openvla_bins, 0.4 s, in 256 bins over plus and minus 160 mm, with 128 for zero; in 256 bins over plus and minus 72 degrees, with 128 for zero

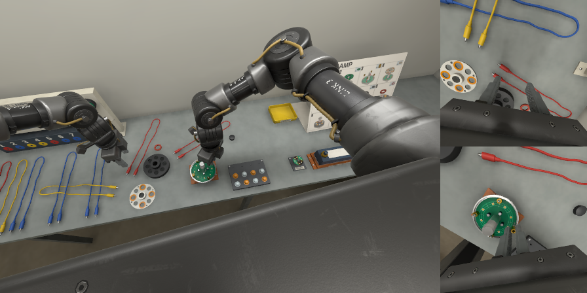R -33 55 744, 0 50 87, 45 -77 45, 10. L -387 46 749, 1 50 87, -19 -85 49, 53. Base. Head -15 60. Camera 1543, 0 -50 -87

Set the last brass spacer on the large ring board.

128 135 141 128 128 128 17 128 128 128 128 128 128 123 128 128 128 128 128
